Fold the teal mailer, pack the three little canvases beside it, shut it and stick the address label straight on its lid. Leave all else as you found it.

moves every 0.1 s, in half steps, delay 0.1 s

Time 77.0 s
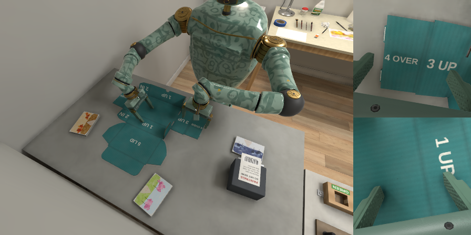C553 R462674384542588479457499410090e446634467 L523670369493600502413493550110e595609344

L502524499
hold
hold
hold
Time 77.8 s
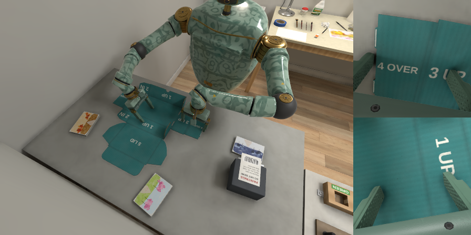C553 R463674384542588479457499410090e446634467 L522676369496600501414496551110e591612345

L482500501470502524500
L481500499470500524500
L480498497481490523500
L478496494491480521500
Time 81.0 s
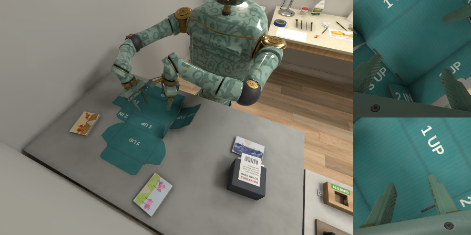C553 R458660389529594481426510433048e441621470 L488652388482598505485492598090e564608356

R474458579526554508481 L502544499492562509500
R474460584526554508500 L501548502492560509500e512564505
R483468588526556508500 L501564502495546507500
R494480591526556508500 L502576499496532505500
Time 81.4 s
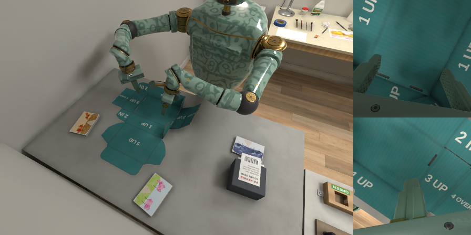C553 R452650405517598489405513471000e436609482 L488662388477597509532498595090e566621356

R503490595526556508500 L502562499498516504500
R511498595526554508500 L501540502
R515504595526556508500 L501528502500500500500
R516512592526554508500 L500520500
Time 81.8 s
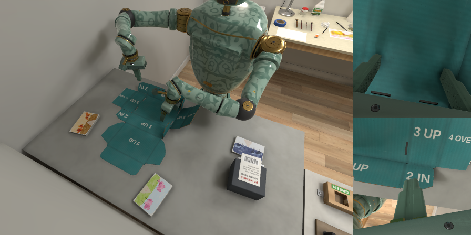C553 R453647425509600501402509515000e434601495 L488675388476596512546501589090e569631357

R512540574521538504500 L500522500
R508564551513522502500
R505548525507510501500
R501516506
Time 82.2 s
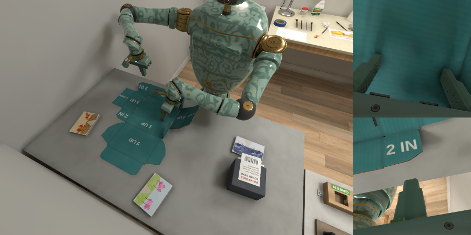C553 R456656441507599513410501545000e434601504 L488675388476596512546500589090e569631358

hold
R497500499500500500500
R497506499497500502500
R492538502482500508500
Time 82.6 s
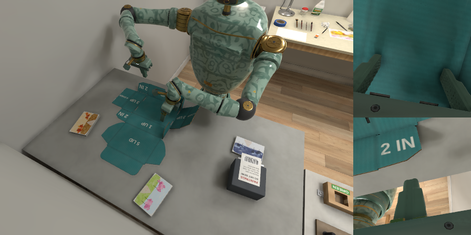C553 R456658442507599514411500546000e434601504 L488675388476596512546500589090e569631358

R487568501468500516500
R484566488463500519500
R481548463464500518500
R464528424476500511500
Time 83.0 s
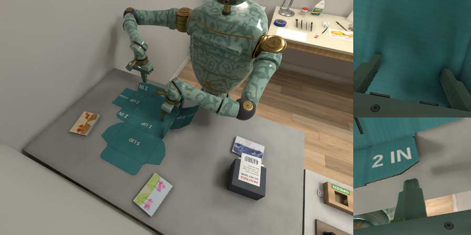C553 R454669441497600494411500546000e436608513 L488675388476596512546500589090e569631358

R452512396
R468504396
R496500412
R523500427
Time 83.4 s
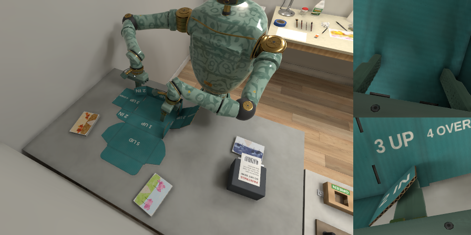C553 R446672422492599485411500546000e434612501 L488675388476596512546500589090e569631358

R544500440
R560500459
R568500477
R564500498
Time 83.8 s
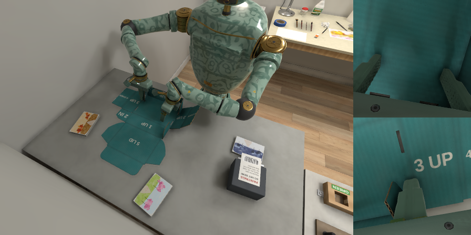C553 R455672409492598485411500546000e435613486 L488675388476596512546500589090e569631358

R552500510
R523494484
R498480455
R484444456503498498500
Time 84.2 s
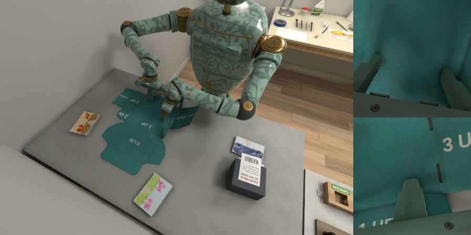C553 R465671408492598484411500546000e436612480 L488675388476596512546500589090e569631358

R479410468506496494540
R462410469507496492540
R438430459507496492540
R418472453508496493540
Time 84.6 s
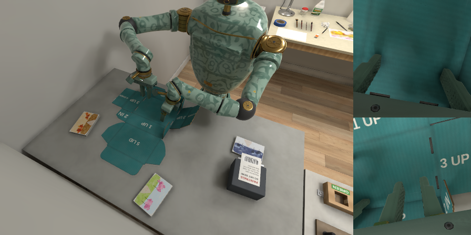C553 R460655400496599488410502544039e438603475 L488675388476596512546500589090e569631358

R408510451506496494540
R408540451506496494532
R420560456506496494500
R445586469506496494500
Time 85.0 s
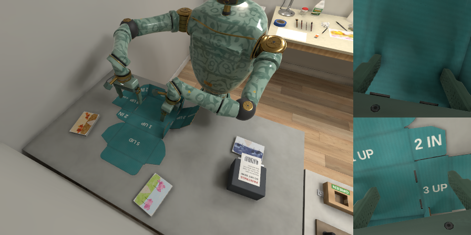C553 R442655390502600493409505541110e441604466 L488675388476596512546500589090e569631358

R470602485504496495500
R487584494
R495554499501500502500
R500526500
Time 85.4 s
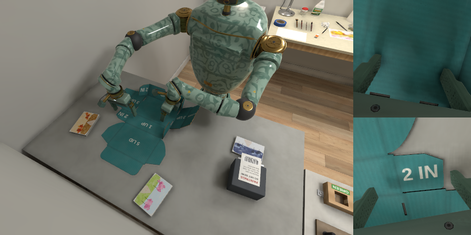C553 R434673385507600496408508539110e446615458 L488675388476596512546500589090e569631358

hold
hold
R512506493
R523504487497500499500
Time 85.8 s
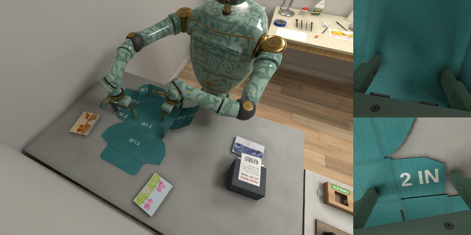C553 R434675385505600497408506539110e446616457 L488675388476596512546500589090e569631358

R519504489486500503500
R513504495473500509500
R511502496467500512500
R510502494468504509500
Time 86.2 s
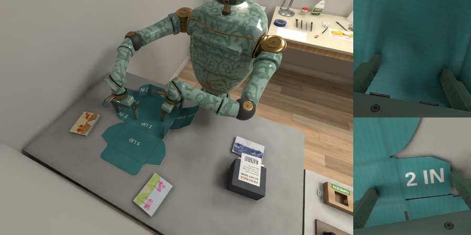C553 R435675384499599487408504539110e443617463 L488675387476596512546500589090e569631357

R510500490474516503500
R510498485482524497500
R509494483486526492500
R510490485490522490500
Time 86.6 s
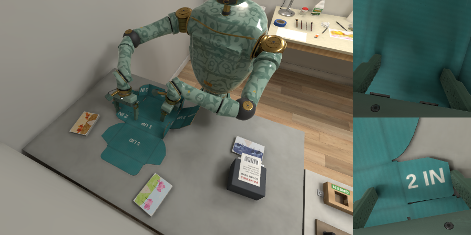C553 R435674383489595470412505548110e440619471 L488675387476596512545500589090e569631357

R515482489491510484500
R519474494493500479500
R522468499497488474500
R525464500502480471486
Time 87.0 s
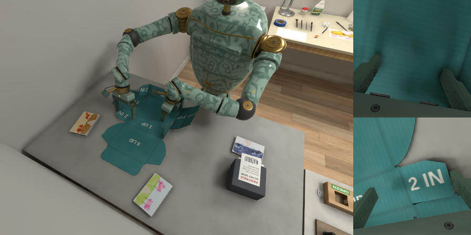C553 R434670382494593465417515554110e439618473 L488675387477597512545500589090e569631357

R534464495506476471500
R541466488511478475460
R533482486514488492460
R526498485514498513460
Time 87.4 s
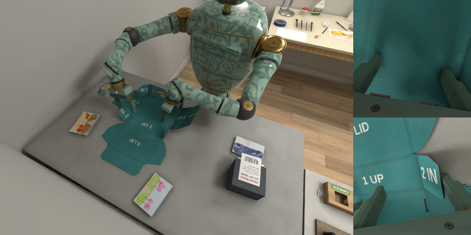C553 R441661381516594470413528541068e440615469 L488675387476596512545500589090e569631358

R522512485515504522500e517478465
R522522485513506523500
R523532484509504520500
R528540484507502517500
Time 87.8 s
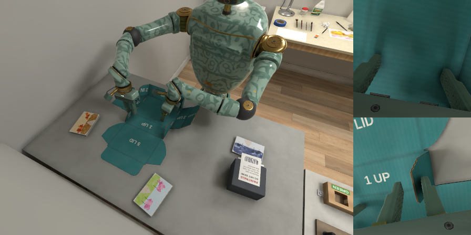C553 R446663378504598480411512544028e444611461 L488675387476596512545500589090e569631358

R524544486507502512500
R517544490505502509500
R507530496
R502506499501500502500
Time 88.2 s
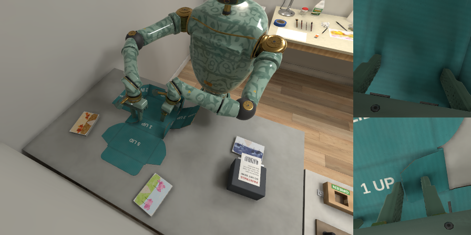C553 R451672375493599486411501546028e448613455 L488675387476596512545500589090e569631358

R497456499503498498500
R494406501504498495540
R482392517503496494540
R464408539505496493540
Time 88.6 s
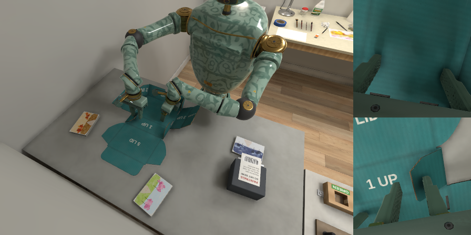C553 R451663375494599487411500545048e448608454 L488675387476596512545500589090e569631358

R440448564505498493540
R423484583506498494540
R423508595508496493500
R431522601507496492500
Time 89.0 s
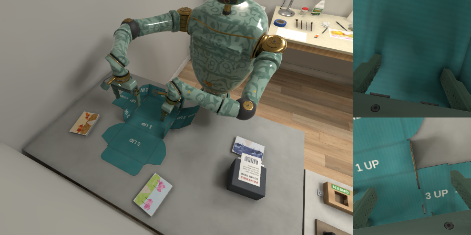C553 R440650388498600490410503543109e441602466 L488675387476596512545500589090e569631358

R444538603505496493500
R459556597506496494500
R477582564506498494500
R488602532506498494500
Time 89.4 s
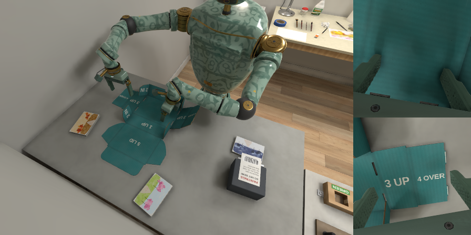C553 R428658410504600494409506540109e435607485 L488675387476596512545500589090e569631358

R495586512
R499552503
R500524500
hold
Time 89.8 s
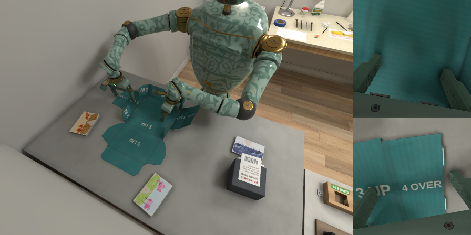C553 R427675415506600496409507540109e435615488 L488675387476596512545500589090e569631358

hold
hold
R513506490
R525504483498498497500
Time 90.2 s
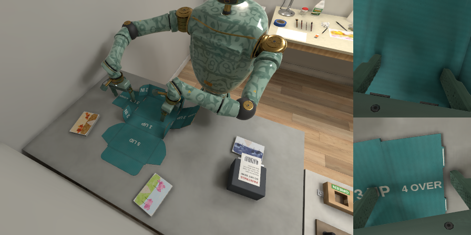C553 R427675415504600497408505540109e435615487 L488675387476596512545500589090e569631358

R523504484485498502500
R511504491473498509500
R509504492467500510500
R508502491467504507500
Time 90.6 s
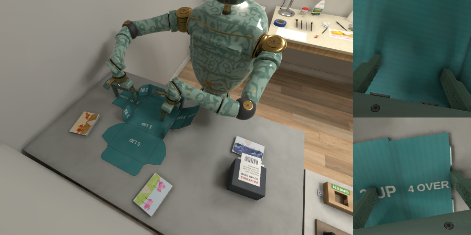C553 R429675413498599487408503539110e435616492 L488675387477596512545500589090e569631358

R508500486473514501500
R508498482481524495500
R508494482486526492500
R509490483490520490500
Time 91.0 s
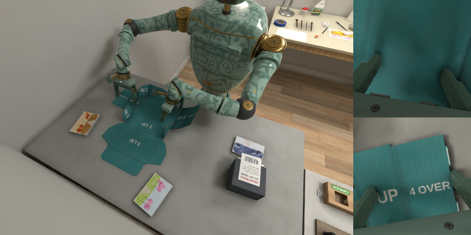C553 R428674412490595470412506548110e435618500 L488675387477597512545500589090e569631358

R513480486491510484500
R516472491491498480500
R516464496495486475500
R518452499501478469500
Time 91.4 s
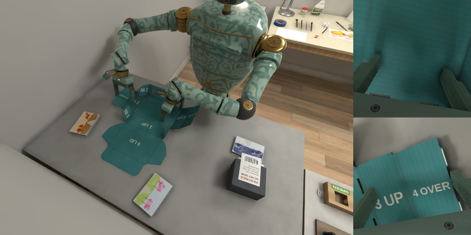C553 R428670411494593465417515554110e435617502 L488675387477597512545500589090e569631358

R528434493506476471500
R542420485509476476500e495462459
R558420472514484480500e498454444
R570426460520494486490
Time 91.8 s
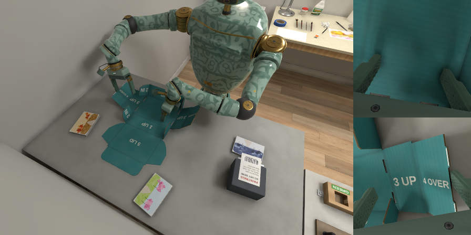C553 R433656410516594470413528541110e434611498 L488675387476596512545500589090e569631358

R582442451524500498500
R591460446528500509482
R593484449525500520500
R583504455518500527500
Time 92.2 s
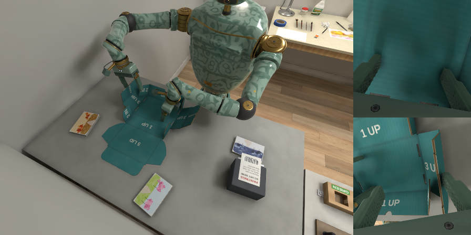C553 R451644401519597488413522544084e437600479 L488675387476596512545500589090e569631358

R550508474508500518500
R516498491503500505500
R494464501
R484434500499496498526
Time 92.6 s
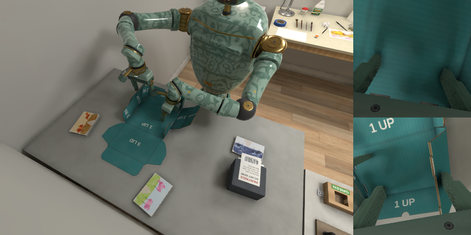C553 R463644395506600497411506546084e441594466 L488675387476596512545500589090e569631358

R470452492498474501500
R457488481500450500500
R451506475500440500500
R450506473499438503500
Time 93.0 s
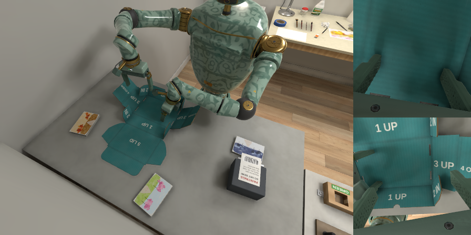C553 R457635393506600498404506528110e443591465 L488675387476596512545500589090e569631358

R451506475499438503500
R451508475499438503500
R451512475498438504500
R456516475498440504500
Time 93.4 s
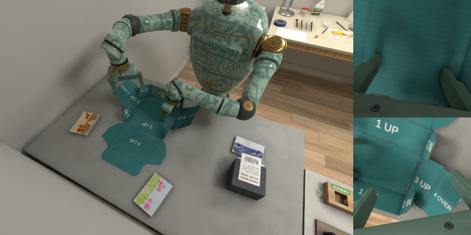C553 R446636388505600500402505481110e445596459 L488675387476596512545500589090e569631358

R463530480499440503500
R473542485499438503500
R484550493499440503500
R494554497498442504500
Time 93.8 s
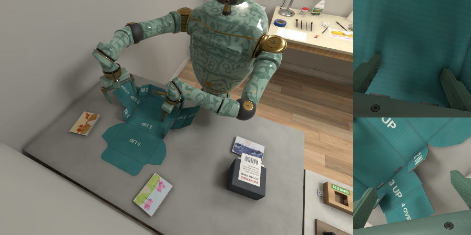C553 R439642384503600501421503439110e448603453 L488675387476596512545500589090e569631358

R499562498498446504500
R498570501499454503500
R500588500500474500500
R500594500
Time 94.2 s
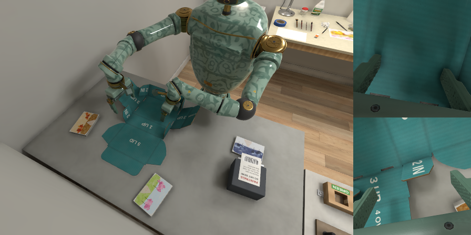C553 R438655384500600500452500412110e448614454 L488675387476596512545500589090e569631358

R500562500
R499522498
hold
R497502499500500500500
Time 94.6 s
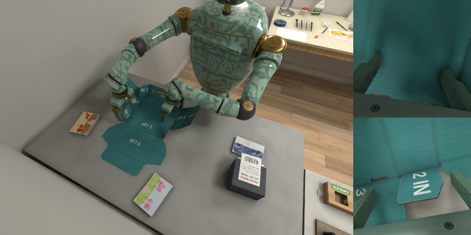C553 R438668384500600500454500411110e449621455 L488675387476596512545500589090e569631358

hold
R499500503
R508496514505498497500 L498524501
R515490526510498494500 L498528501
R512478525515498494500
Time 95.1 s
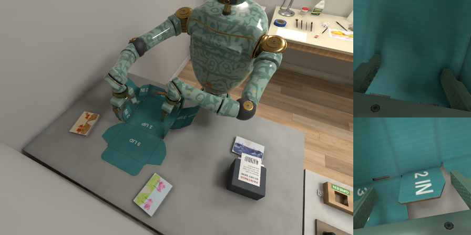C553 R439667385501600501455501411110e449621455 L488675387476596512545500589090e569631358

R507468521517498493500
R508462523517498490500
R511460531518496492500
R516468539515496494500
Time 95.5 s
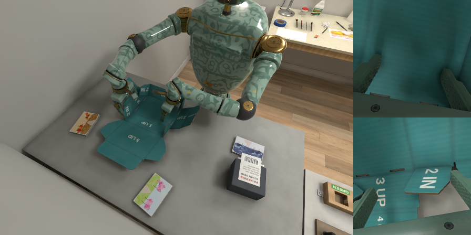C553 R442660390506599511457513411110e448615455 L488675388476596512547500588090e569631358

R518478547510496494500
R520490551507496496500
R520500551505496497500
R520508546
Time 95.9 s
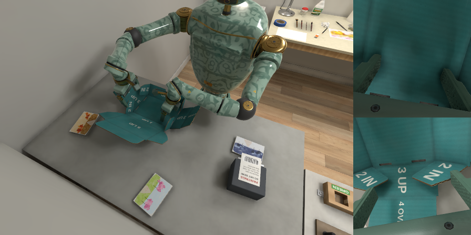C553 R446654399507598517460518410110e444610461 L488675388476596513547500588090e569631358

R516514539502498496500
R508514523
R503512510505498497500
hold
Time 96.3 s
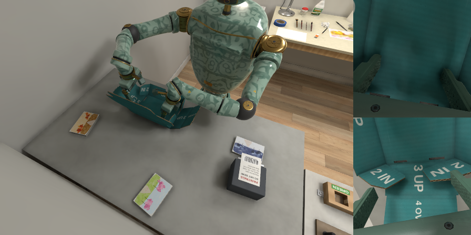C553 R449654407507598516461518409110e440611469 L488675388476596512547500588090e569631358

hold
hold
R500520500484500504500e493536527
R500528500467502512500
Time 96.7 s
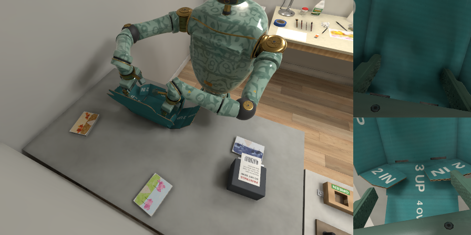C553 R449654407506599515462517409110e440610469 L488675388476596513547500588090e569631358

R498526504475502509500
R497520499
R501522495502502499500
R504524491503506498472
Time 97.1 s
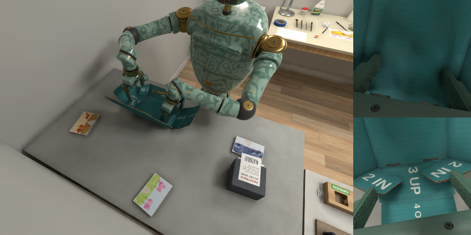C553 R449656407499600500460500408110e438618476 L488675388476596513547500588090e569631358

R507528489501510497500
R507530489499514498460
R505530493492512502476
R501526493487510505479 L499520498
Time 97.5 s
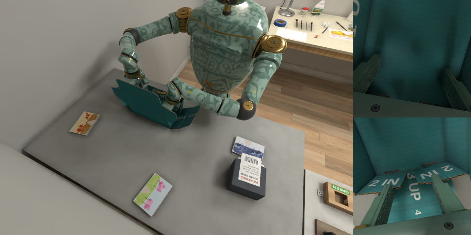C553 R450658405499600498453498412056e439619475 L488675388476596513547500588090e569631358

R501530497492506502500 L503480501
R499524498 L505432501499494498460
L505396501500488500460
R498522501502502499500 L507394501500478500460
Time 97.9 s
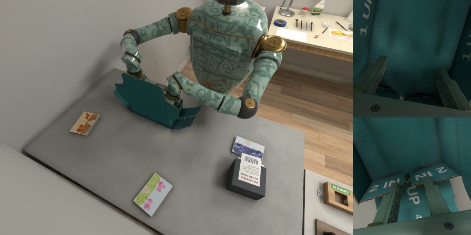C553 R450660404495600492451491414035e438621478 L489666388476597511544500590057e568627356

L514400497502460499478
L527414491502446499500
L551446476501440497500
L572478461502438496500e567458471
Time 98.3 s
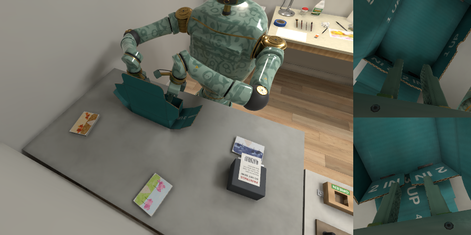C553 R450660404495600491450490414035e438621478 L494646387474596503513500599028e570609352

L583494452502436496500e578472472
L584502450502436496500
L579510448502438496500
L577516442502438496500
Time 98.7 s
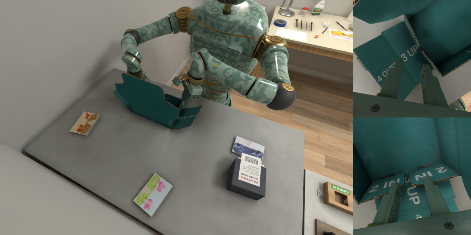C553 R450660404495600491450490414035e439621478 L512645376476597493466499594028e585601346

L575520439502438496500
L574522437502438496500
L570532442500436496500
L562546446500440496500
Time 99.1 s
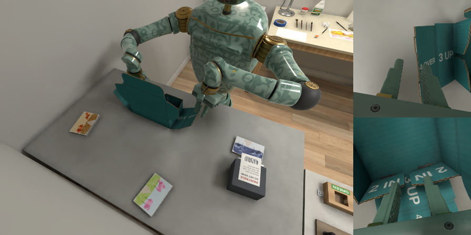C553 R450660404495600491450490414035e439621478 L528649363483597485427498568028e602598344

L540572466501460497500
L520590482501480497500
L506562494
L499522498500498500500
